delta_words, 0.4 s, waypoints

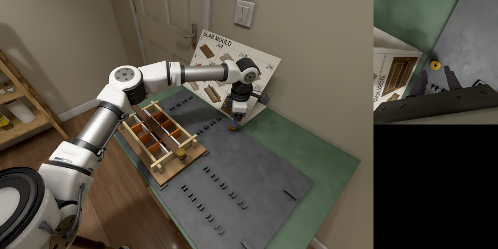R 173 528 492, -1 100 -1, -15 -1 -99, 42. Base. Camera 596, -3 74 67, 100 4 0

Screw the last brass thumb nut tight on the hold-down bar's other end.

R right 1 down 42 tipaway 0
